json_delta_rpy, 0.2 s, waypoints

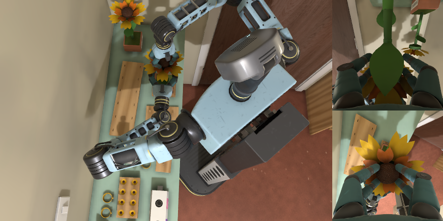R 377 36 275, 0 0 -100, -32 -95 0, 31, tips 19 -24 130, 19 24 131, -19 24 131, -19 -25 131. L 370 44 215, 75 -66 0, 66 75 0, 62, tips 19 39 131, 19 -39 131, -19 -40 131, -19 40 131. Base. Camera -39 364 1284, 23 -19 -95, -63 -78 0

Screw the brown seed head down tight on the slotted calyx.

{"right": {"position": {"x": -0.8, "y": 0.2, "z": 0.6}, "rotation": {"roll": -0.1, "pitch": 0.0, "yaw": -34.0}, "grip": 0.14, "thumb": {"thumb_x": -0.7, "thumb_y": 13.9, "thumb_z": -4.7}, "index": {"index_x": 2.0, "index_y": -21.9, "index_z": -8.0}, "middle": {"middle_x": 2.0, "middle_y": -23.0, "middle_z": -8.0}, "ring": {"ring_x": 2.0, "ring_y": 22.0, "ring_z": -7.0}}, "left": {"position": {"x": 0.3, "y": 0.2, "z": -0.2}, "rotation": {"roll": 0.0, "pitch": 0.0, "yaw": 0.1}, "grip": 0.56, "thumb": {"thumb_x": 0.0, "thumb_y": -0.1, "thumb_z": 0.0}, "index": {"index_x": 0.0, "index_y": -0.4, "index_z": 0.0}, "middle": {"middle_x": 0.0, "middle_y": 14.0, "middle_z": -1.0}, "ring": {"ring_x": 0.0, "ring_y": -10.3, "ring_z": -1.0}}, "base": {"forward": 0.0, "left": 0.1, "turn_left": 0.0}}
